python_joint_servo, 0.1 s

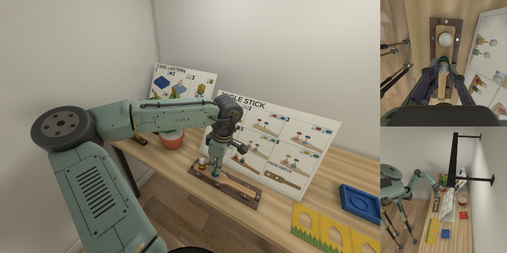R joints -51 108 83 125 -109 -85 -136, 596 -98 78, 0 0 -100, 87 -49 0, 23. Torso joints 604. Base. Camera 242 0 546, 78 0 -62, 0 -100 0
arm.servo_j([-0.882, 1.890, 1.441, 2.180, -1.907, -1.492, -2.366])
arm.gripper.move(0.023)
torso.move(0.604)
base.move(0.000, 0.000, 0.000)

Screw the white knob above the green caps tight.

arm.servo_j([-0.875, 1.845, 1.420, 2.180, -1.883, -1.534, -2.097])
arm.gripper.move(0.013)
